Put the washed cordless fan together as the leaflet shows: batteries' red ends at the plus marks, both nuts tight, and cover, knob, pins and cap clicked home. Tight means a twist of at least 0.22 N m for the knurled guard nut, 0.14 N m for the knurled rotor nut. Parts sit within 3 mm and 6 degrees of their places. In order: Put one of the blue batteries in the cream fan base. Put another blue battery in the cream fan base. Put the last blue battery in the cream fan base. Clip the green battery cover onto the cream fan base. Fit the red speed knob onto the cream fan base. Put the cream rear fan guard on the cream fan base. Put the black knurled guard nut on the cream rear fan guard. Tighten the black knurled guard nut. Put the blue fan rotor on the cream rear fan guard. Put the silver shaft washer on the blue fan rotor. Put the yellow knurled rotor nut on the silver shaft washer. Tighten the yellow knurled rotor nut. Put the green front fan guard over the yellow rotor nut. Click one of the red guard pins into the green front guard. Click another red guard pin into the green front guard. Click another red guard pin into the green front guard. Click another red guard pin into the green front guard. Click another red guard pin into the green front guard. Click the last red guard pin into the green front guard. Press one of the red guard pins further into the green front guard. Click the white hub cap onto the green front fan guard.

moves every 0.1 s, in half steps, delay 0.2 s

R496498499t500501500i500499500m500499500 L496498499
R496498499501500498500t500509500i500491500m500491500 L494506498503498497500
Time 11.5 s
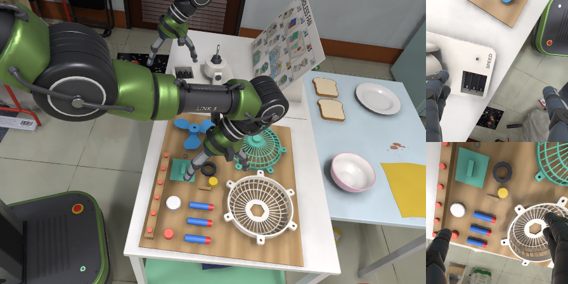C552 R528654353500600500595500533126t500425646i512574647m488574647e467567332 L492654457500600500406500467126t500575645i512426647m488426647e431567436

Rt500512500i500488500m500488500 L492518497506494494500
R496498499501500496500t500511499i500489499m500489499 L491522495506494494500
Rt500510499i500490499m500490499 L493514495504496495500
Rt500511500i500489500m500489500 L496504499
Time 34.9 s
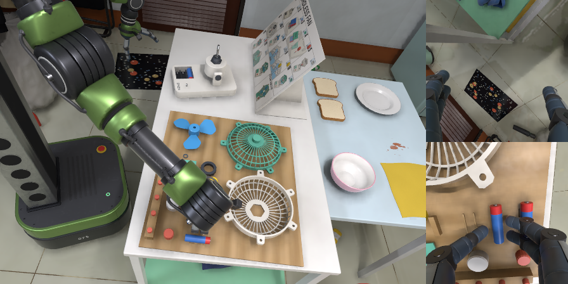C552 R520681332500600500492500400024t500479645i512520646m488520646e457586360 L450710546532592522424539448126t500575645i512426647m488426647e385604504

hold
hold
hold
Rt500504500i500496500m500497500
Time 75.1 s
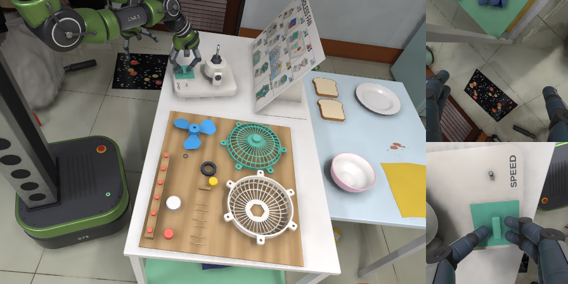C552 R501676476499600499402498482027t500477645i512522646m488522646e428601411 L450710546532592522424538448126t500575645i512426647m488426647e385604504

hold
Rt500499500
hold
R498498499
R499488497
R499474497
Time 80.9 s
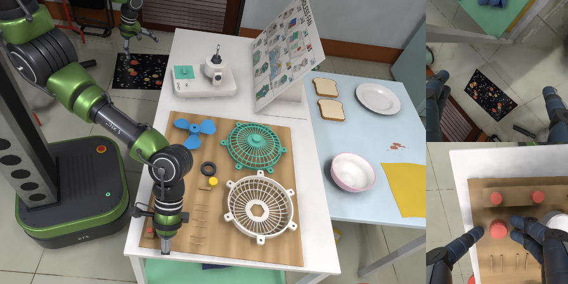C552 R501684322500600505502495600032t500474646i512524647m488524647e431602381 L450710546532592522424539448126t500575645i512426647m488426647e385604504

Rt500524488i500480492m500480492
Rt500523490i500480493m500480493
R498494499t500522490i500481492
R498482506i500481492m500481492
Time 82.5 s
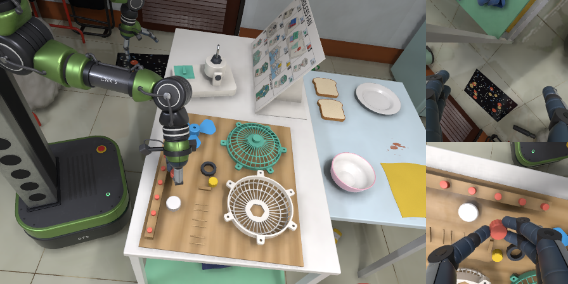C552 R502667364498600504472496596015t500483644i512515646m488516646e412604393 L450710546532592522424539448126t500575645i512426647m488426647e385604504

R503484643502462501500
R503488643502462501500
R503490643502462501500
R502492645502462501500
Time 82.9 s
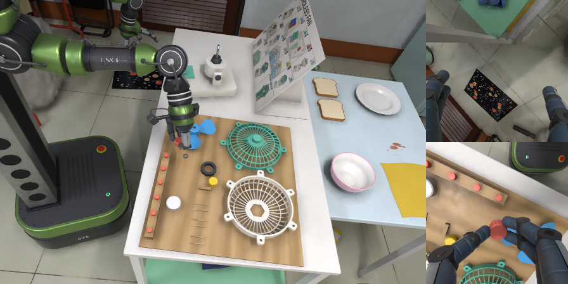C552 R503664388497600504451496587015t500484644i512516646m488516646e410604393 L450710546532592522424539448126t500575645i512426647m488426647e385604504

R502494645502464501500
R502496645503464499500t500517493
R503500643503466499500
R503504643502468501500
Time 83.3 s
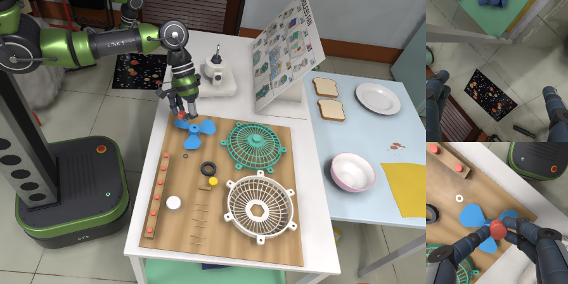C552 R504663413496600503434496575015t500484644i512516646m488516646e414604394 L450710546532592522424539448126t500575645i512426647m488426647e385604504

R501508642502470501500
R502512639504474501500
R502518628504476501500
R501526606502482501500
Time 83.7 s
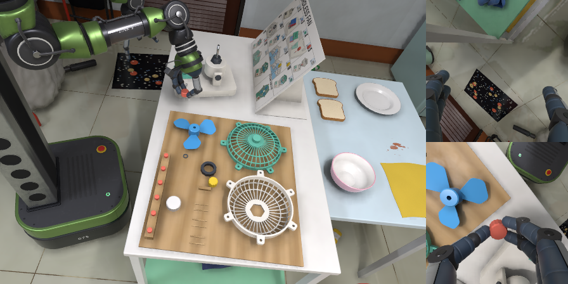C552 R504664437496600502421496561015t500483644i512516646m488516646e421604400 L450710546532592522424539448126t500575645i512426647m488426647e385604504

R501532583503486499500
R499534551
R499532527
R499522508
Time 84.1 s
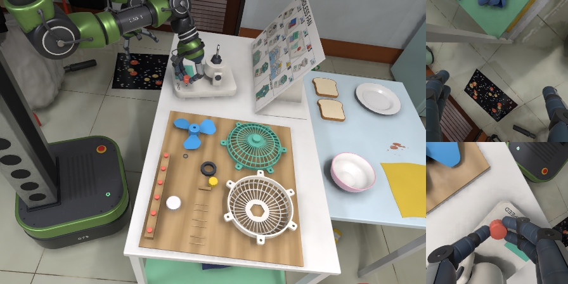C552 R505669455496600502415495552015t500483644i512516646m488516646e427602407 L450710546532592522424538448126t500575645i512426647m488426647e385604504

hold
hold
hold
hold
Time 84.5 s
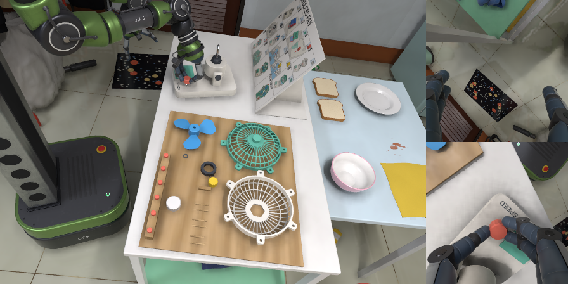C552 R505673457496600503414495552015t500483644i512516646m488516646e428602408 L450710546532592522424539448126t500575645i512426647m488426647e385604504

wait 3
R499498497
hold
hold
R497506497
R497514497499500502500t500516494i500484493m500484493
R497520497
R498518499
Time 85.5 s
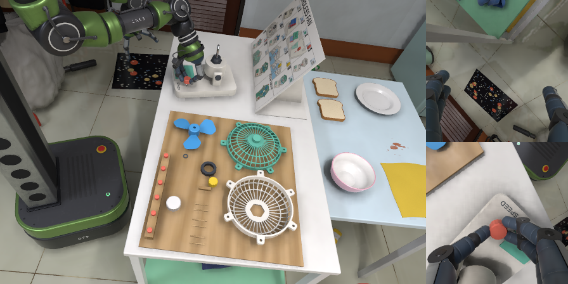C552 R505674457496600503414495552015t500483644i512515646m488516646e428602408 L450710546532592522424539448126t500575645i512426647m488426647e385604504

R498518499
R498516499
R499520497
R499518497
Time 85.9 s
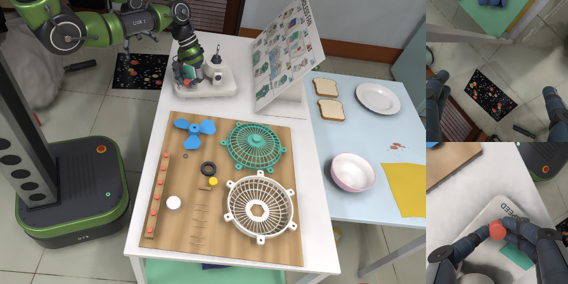C552 R505677457495600503415494552015t500483644i512515646m488515645e429602409 L450710546532592522424539448126t500575645i512426647m488426647e385604504

R499518497
R499522496t500518493i500485494m500485494
R499524496
Rt500520491i500484494m500484494
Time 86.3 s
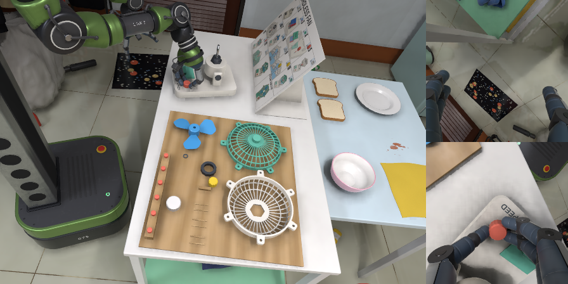C552 R505678457495600503414495552015t500483644i512515645m488516645e430601409 L449710546532592522424539448126t500575645i512426647m488426647e385604504

R497522497t500521490i500482493m500482493
R497520497t500521490i500481493m500481493
R495514496
R495506496
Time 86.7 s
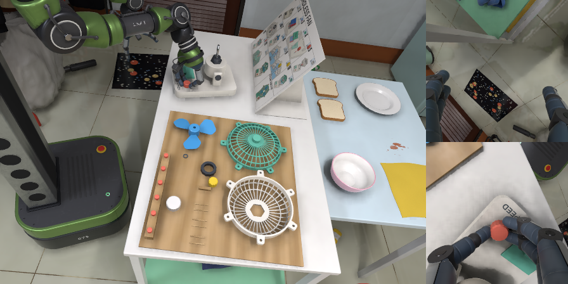C552 R505678457496600503414495552014t500485643i512516645m488517645e430601409 L450710546532592522424539448126t500575645i512426647m488426647e385604504

R495500496
R495494496
R496490499
R496490499
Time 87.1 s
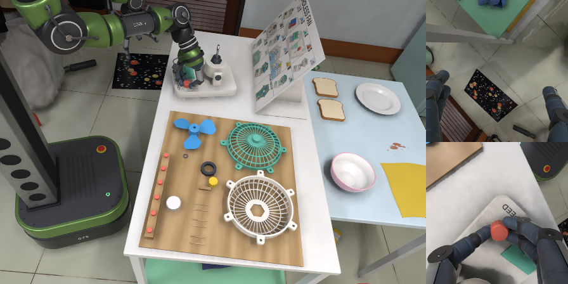C552 R505678457495600503415494552015t500485643i512516646m488517646e429602409 L450710546532592522424538448126t500575645i512426647m488426647e385604504

hold
hold
hold
R497488497
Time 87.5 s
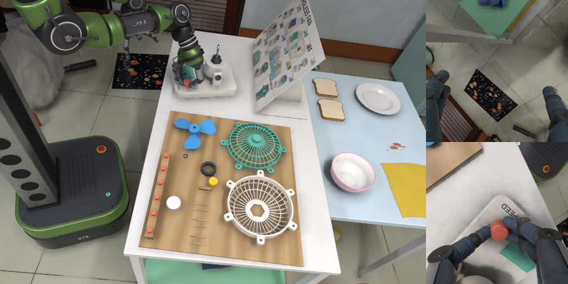C552 R505677457495600503414494552015t500485643i512516646m488517646e429602409 L450710546532592522424539448126t500575645i512426647m488426647e385604504

R497478497
R497474497t500519492i500482492m500481493
R498476499
R500484500
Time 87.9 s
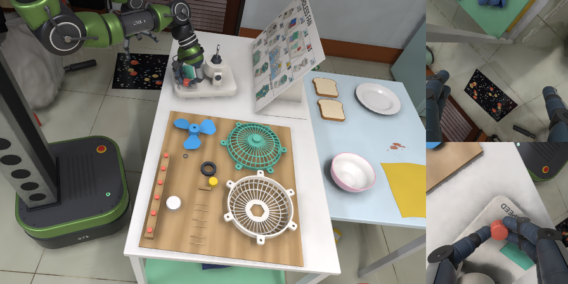C552 R505674457495600503415494552015t500485643i512516646m488517646e428602408 L450710546532592522424539448126t500575645i512426647m488426647e385604504

hold
hold
hold
hold
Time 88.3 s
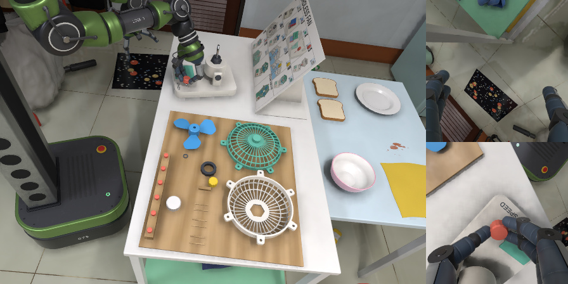C552 R505672457495600503415494552015t500484643i512516646m488517646e428602408 L450710546532592522424538448126t500575645i512426647m488426647e385604504

R499504497505500498500t500519492i500483493m500483493
R499510497508500494500
R497516497510500495500
R497516497508500496500
R499516497505500498500
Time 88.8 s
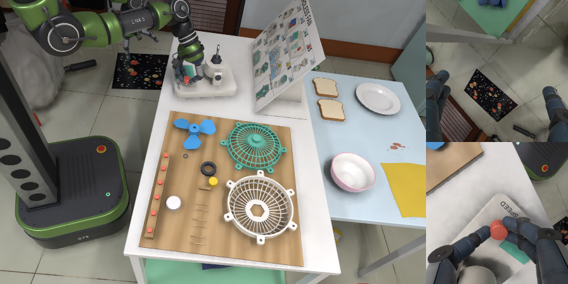C552 R505674457496600505414494551015t500484643i512516646m488517646e427602407 L450710546532592522424539448126t500575645i512426647m488426647e385604504

R501516498
R499518497
R498518499
R498518499
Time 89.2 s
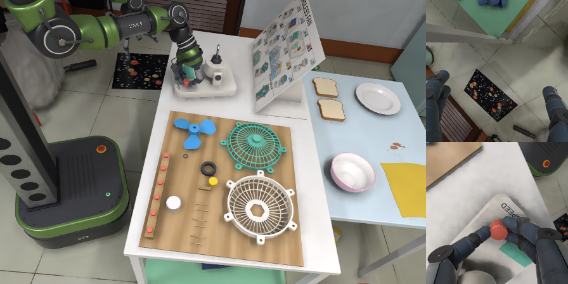C552 R505676457498600508414494551015t500484643i512516646m488517646e427602406 L450710546532592522424539448126t500575645i512426647m488426647e385604504

R498518499
R498522499
R499528497
hold
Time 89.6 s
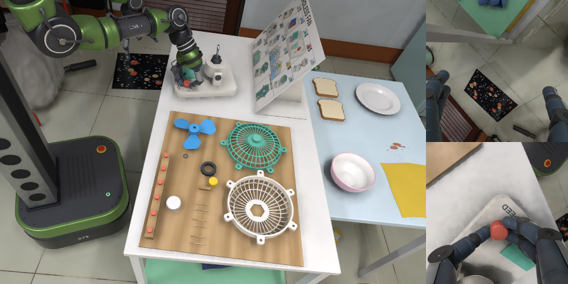C552 R505678457498600508414494551015t500484643i512516646m488517646e427602407 L449710546532592522424539448126t500575645i512426647m488426647e385604504

R496528499t500520491i500481493m500481493
R496528499
R496526499
R496520499
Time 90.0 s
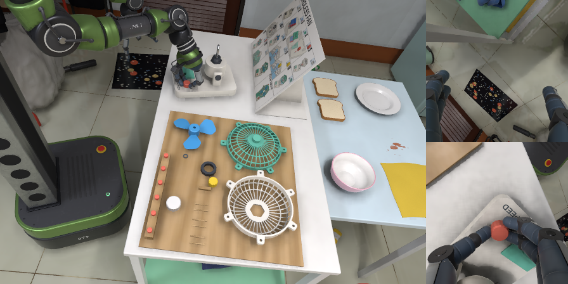C552 R505678457498600508414494551014t500485642i512516645m488517646e428602407 L449710546532592522424539448126t500575645i512426647m488426647e385604504

R496512499
R496504499
R496498499
R496494499
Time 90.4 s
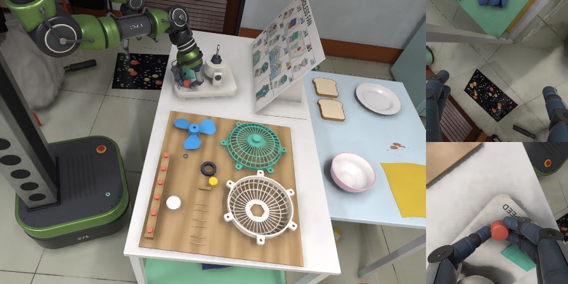C552 R505678457498600508414494551014t500485643i512516645m488517646e427602407 L450710546532592522424539448126t500575645i512426647m488426647e385604504

R496492499
hold
hold
hold
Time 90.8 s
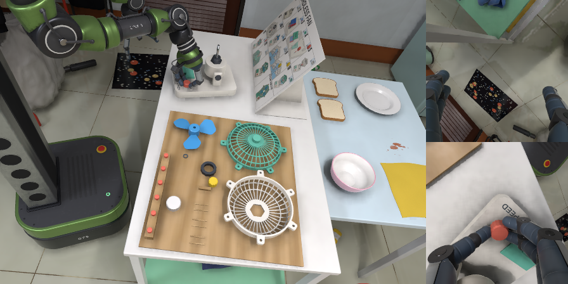C552 R505677457498600508414494551015t500485643i512516646m488517646e427602406 L450710546532592522424539448126t500575645i512426647m488426647e385604504

hold
R499490497
R499480497
R499474497t500519492i500483493m500482493
R498476499
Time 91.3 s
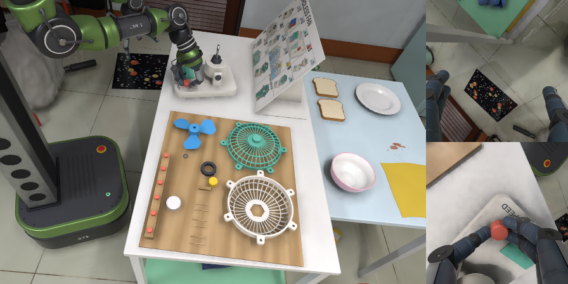C552 R505676457498600508414494551015t500485643i512516646m488517646e426602406 L450710546532592522424538448126t500575645i512426647m488426647e385604504

R498484499
R498492499
hold
hold
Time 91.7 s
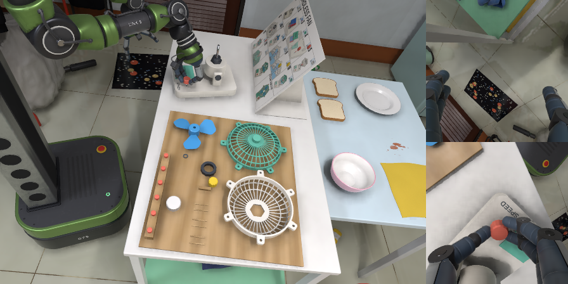C552 R505673457498600508414494551015t500485643i512516646m488517646e426603406 L450710546532592522424539448126t500575645i512426647m488426647e385604504

R499506497503500499500
R499514497505500498500
R499520497t500518492i500484493m500483493
R499520497503500497500
R499518497
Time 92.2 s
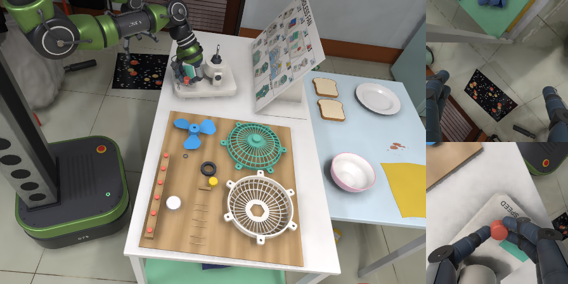C552 R505674457499599510414494551015t500485643i512516646m488517646e425603405 L450710546532592522424539448126t500575645i512426647m488426647e385604504

R499518497
R498516499
R498516499
R499518497
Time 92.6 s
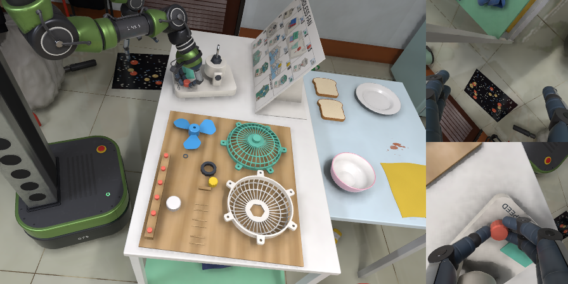C552 R505678457500599511414494551015t500485643i512516646m488517646e426603405 L450710546532592522424538448126t500575645i512426647m488426647e385604504

R499524497t500519491i500483493m500482493
R499530497
R497534497t500520491i500481494m500480492
hold
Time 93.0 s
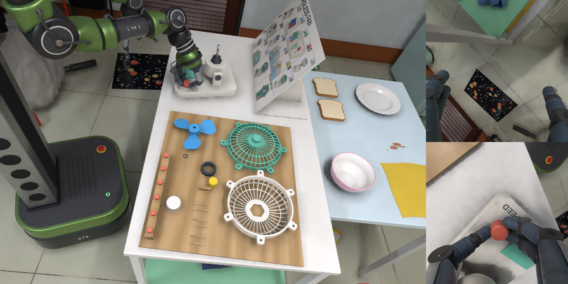C552 R505678457500599511414495551014t500485642i512517645m488517646e426602406 L449710546532592522424539448126t500575645i512426647m488426647e385604504

hold
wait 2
R497524497
R497516497
R497508497
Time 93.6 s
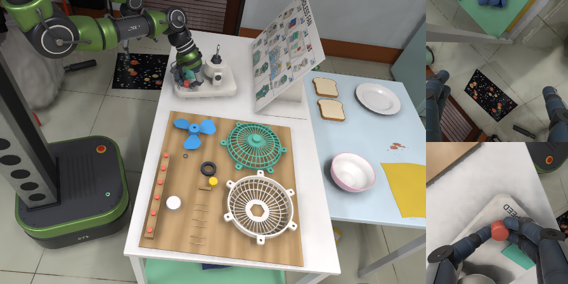C552 R505678457500599511414495551014t500486642i512517644m488517646e427602406 L449710546532592522424539448126t500575645i512426647m488426647e385604504

R496500499
R496496499
R497494497
hold
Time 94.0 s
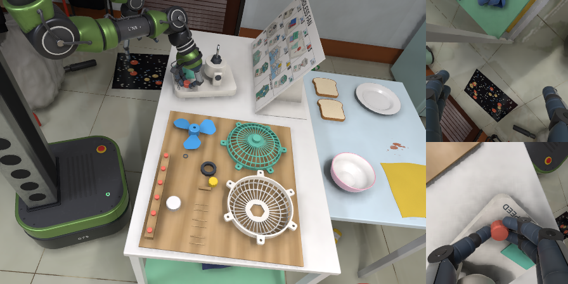C552 R505678457499599510414494551014t500485643i512516645m488517646e426603406 L450710546532592522424538448126t500575645i512426647m488426647e385604504

hold
hold
hold
Rt500519491m500481492
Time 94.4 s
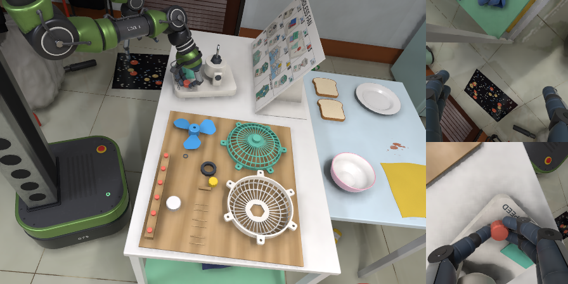C552 R505677457500599511414494551015t500485643i512516646m488517646e425603405 L450710546532592522424538448126t500575645i512426647m488426647e385604504

hold
R498494499t500519492i500482492m500482493
R498484499
R498478499
R498476499
R499482497
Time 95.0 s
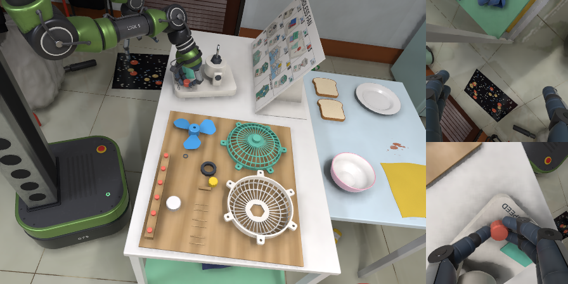C552 R505675457500599511414494551015t500485643i512516646m488517646e425603405 L450710546532592522424539448126t500575645i512426647m488426647e385604504

R500488500
hold
Rt500519492i500483493m500483494
hold
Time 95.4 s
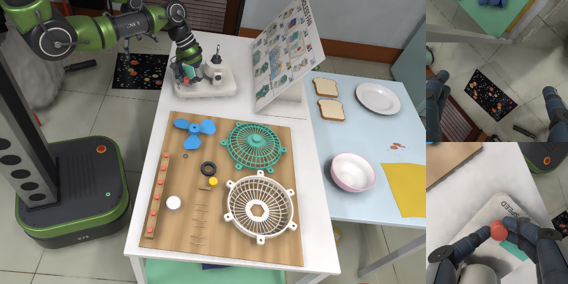C552 R505673457500599511414494551015t500485643i512516646m488517646e425603405 L450710546532592522424539448126t500575645i512426647m488426647e385604504

hold
R499506497497500501500
R499512497t500518492i500484493m500484494
R498516499t500517492
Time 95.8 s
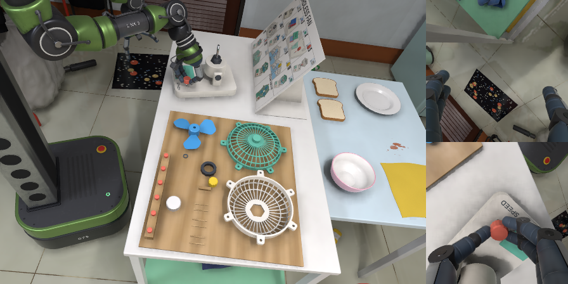C552 R505673457500599510414494551015t500485643i512516646m488517646e425603405 L450710546532592522424539448126t500575645i512426647m488426647e385604504

R498516499m500485494
R498516499
R497514497
R499510497
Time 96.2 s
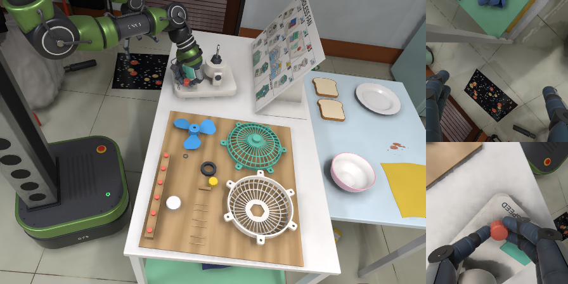C552 R505676457499600509414494551015t500484643i512516646m488517646e426603406 L450710546532592522424538448126t500575645i512426647m488426647e385604504

hold
hold
hold
R498498499
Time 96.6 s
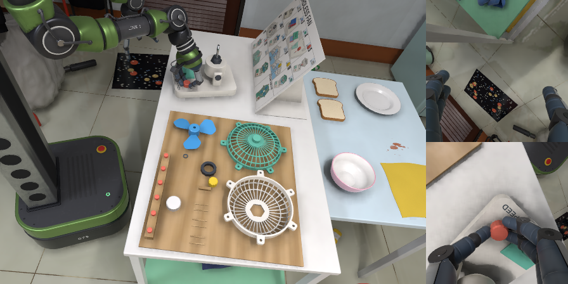C552 R505678457499600510414494551015t500485643i512516646m488517646e426603406 L450710546532592522424539448126t500575645i512426647m488426647e385604504

hold
Rt500509497i500492497m500492498
Rt500501500i500499500m500499500
Rt500499500i500501500m500501500
Rt500498500i500502500m500503500
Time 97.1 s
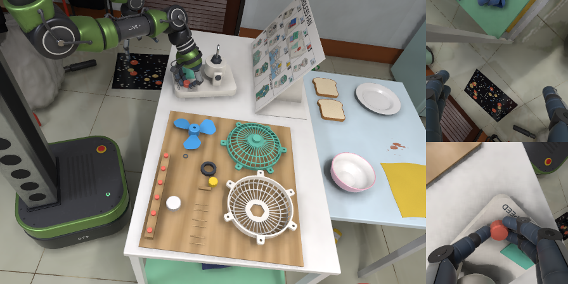C552 R505678457499600510414494551016t500484644i512517646m488518647e426603406 L450710546532592522424539448126t500575645i512426647m488426647e385604504

Rt500497500i500503500m500504500
Rt500497500i500503500
Ri500503500
Rt500497501i500504500m500502500
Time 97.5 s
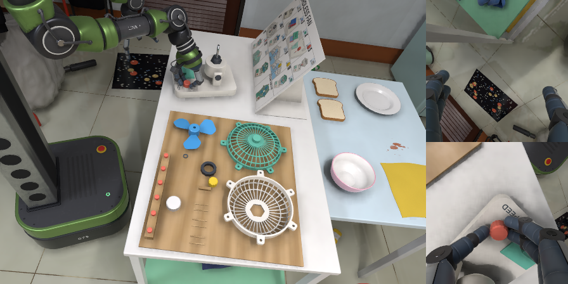C552 R505678457499600510414494551023t500480644i512520646m488522647e426603406 L450710546532592522424539448126t500575645i512426647m488426647e385604504

Rt500497501
Rt500497501
Rt500497501
Rt500497501
R499498497
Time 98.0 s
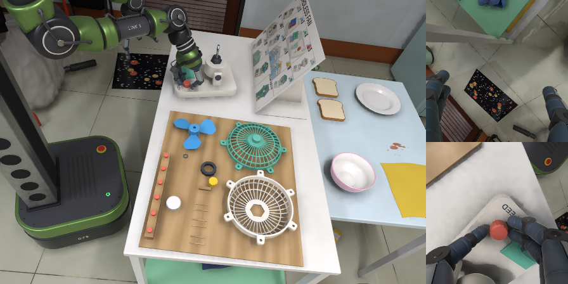C552 R505677457499600510414494551029t500477645i512523646m488523647e426603406 L450710546532592522424539448126t500575645i512426647m488426647e385604504

R499494497t500497501
R499488497
R498482499t500499500
R498480499496500499500
R498478499490500499500
R500480500486500497500
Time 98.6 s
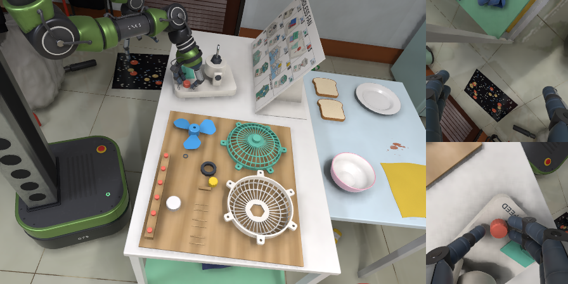C552 R505676457499600510414494551032t500475646i512523646m488524647e425603405 L450710546532592522424539448126t500575645i512426647m488426647e385604504

R500480500485500499500
R500486500489500500500
R499490502494500500500
hold
